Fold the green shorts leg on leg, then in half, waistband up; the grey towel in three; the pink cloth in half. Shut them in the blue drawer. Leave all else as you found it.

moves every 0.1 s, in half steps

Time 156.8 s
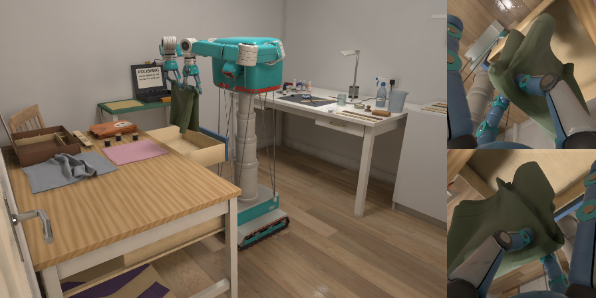C522 R430583702500600500576500565004t500509618i583500619m500526621r425500622e417544773 L460582660501600500423501436002t500499619i575500622m500484620r415500618e528539637

R502496504
L502496504
hold
hold
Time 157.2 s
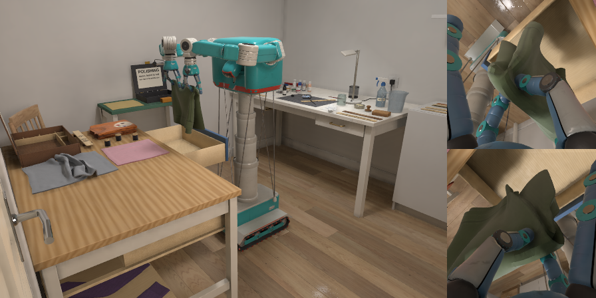C522 R430583702500600500576500565004t500509618i583500619m500526621r425500622e417544772 L461582661501600500423500436002t500499619i575500622m500484620r415500618e528539637

hold
R502496504 L500496503
hold
L501496501500502500500
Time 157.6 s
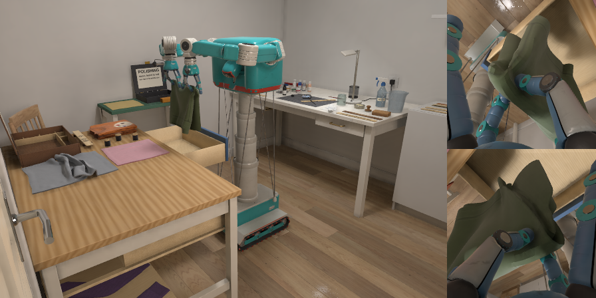C522 R430583702500600500576501565004t500509618i583500619m500526621r425500622e417544772 L460582661501600500423500436002t500499619i575500622m500484620r415500618e528539637

L501496501
R500496503500502500500
hold
hold
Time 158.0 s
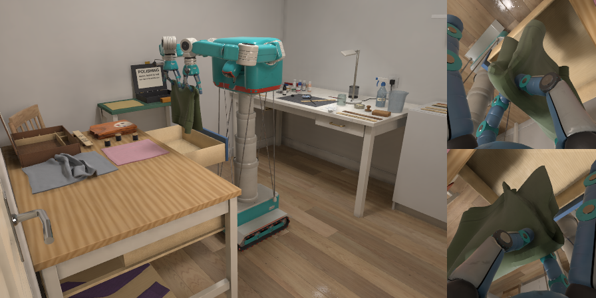C522 R430583702500600500577500564004t500509618i583500619m500526621r425500622e417544772 L460582661501600500423501436002t500499619i575500622m500484620r415500618e528539637

hold
hold
hold
R499498507500498500500 L499498507
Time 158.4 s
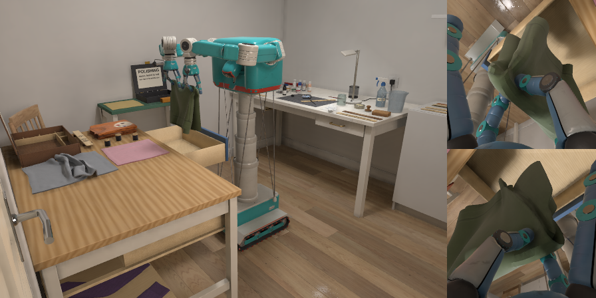C522 R430583702500600500577500564004t500509618i583500619m500526621r425500622e417544772 L460582661501600500423501436002t500499619i575500622m500484620r415500618e528539637

R496500513e492488512 L496500513
R492502520500496500500e488484519 L492502520
R487502526500496500500e485494527 L489504526500498500500
R483506533500494500500e483504533 L484504532
